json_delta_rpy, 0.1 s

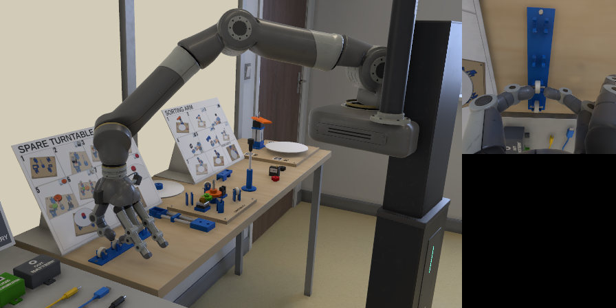R 452 565 830, 0 0 -100, -98 -21 0, 16, tips 0 -21 158, 30 123 159, 0 19 160, -30 119 162. Base. Camera -430 1189 1356, 61 -75 -27, -77 -64 3

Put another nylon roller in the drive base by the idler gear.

{"arm": {"grip": 0.07, "thumb": {"thumb_x": 0.0, "thumb_y": 3.4, "thumb_z": -0.2}, "middle": {"middle_x": 0.0, "middle_y": -3.3, "middle_z": 0.1}}}
